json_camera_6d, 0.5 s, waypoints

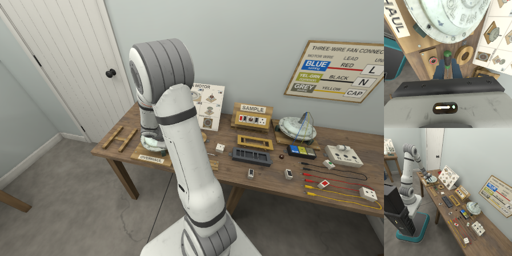R -95 75 808, 34 34 88, 16 -94 31, 17. Base. Head -35 43. Camera 706, 0 -74 -68
{"arm": {"position": [-0.095, 0.075, 0.808], "rotation": [-0.927, -0.038, 0.373, 0.162, -0.938, 0.306], "gripper": 0.017}, "base": [0.000, 0.000, 0.000], "head": [-0.607, 0.744]}

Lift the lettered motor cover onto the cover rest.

{"arm": {"position": [-0.185, 0.118, 0.789], "rotation": [-0.970, -0.133, 0.206, 0.080, -0.965, -0.248], "gripper": 0.017}, "base": [0.000, 0.000, 0.000], "head": [-0.607, 0.744]}
